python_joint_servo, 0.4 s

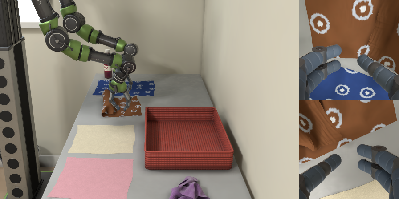R joints -13 12 61 14 -102 22, 465 -112 855, 15 1 -99, 97 -18 14, 21, tips 0 -19 145, 12 19 147, -12 19 146. L joints -10 12 61 10 -105 17, 460 137 856, 11 0 -99, -99 -13 -11, 22, tips 0 20 146, 12 -19 147, -12 -19 147. Torso joints 840. Base. Camera 604 -1844 1587, 0 93 -37, 100 0 0
right.servo_j([-0.220, 0.205, 1.068, 0.242, -1.775, 0.379])
right.gripper.move(0.021)
right.move_thumb(0.000, -0.019, 0.145)
right.move_index(0.012, 0.019, 0.147)
right.move_middle(-0.012, 0.019, 0.146)
left.servo_j([-0.177, 0.207, 1.065, 0.181, -1.833, 0.296])
left.gripper.move(0.022)
left.move_thumb(0.000, 0.020, 0.146)
left.move_index(0.012, -0.019, 0.147)
left.move_middle(-0.012, -0.019, 0.147)
torso.move(0.840)
base.move(0.000, 0.000, 0.000)

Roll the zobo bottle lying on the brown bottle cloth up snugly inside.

right.servo_j([-0.147, 0.087, 1.284, 0.313, -1.762, 0.352])
right.move_index(0.012, 0.018, 0.147)
left.servo_j([-0.096, 0.089, 1.288, 0.279, -1.814, 0.324])
left.move_thumb(0.000, 0.020, 0.145)
left.move_index(0.012, -0.018, 0.147)
left.move_middle(-0.012, -0.018, 0.147)
